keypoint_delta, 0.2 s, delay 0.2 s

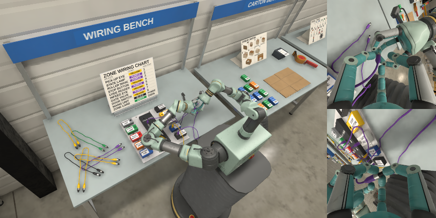R 345 1184 977, -52 77 -37, 82 31 -49, 12, tips 0 -15 132, 10 5 130, -12 9 132. L 324 1135 961, 61 61 51, 49 -79 36, 34, tips 0 25 147, 21 -12 146, -21 -12 147. Base. Camera 1332, 7 77 63, 100 -9 0

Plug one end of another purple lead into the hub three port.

R500500500509503494490496505t500505497i497498498m506494495 L505519505503496501499504498i500500500m500500500 B500500500
